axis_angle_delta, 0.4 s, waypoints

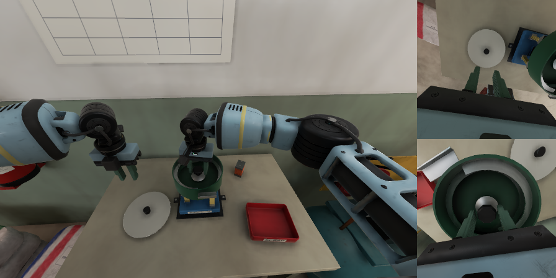R 475 20 207, 0 0 -100, 18 98 0, 47. L 422 245 252, 0 0 -100, 0 -100 0, 30. Base. Camera 118 -4 624, 80 -4 -60, -4 -100 0

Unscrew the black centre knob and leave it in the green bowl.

right position: 0.0 0.0 0.0; rotation: 0.00 -0.01 -1.00 29.3
left position: 0.0 0.0 0.0
base: 0.0 0.0 0.0
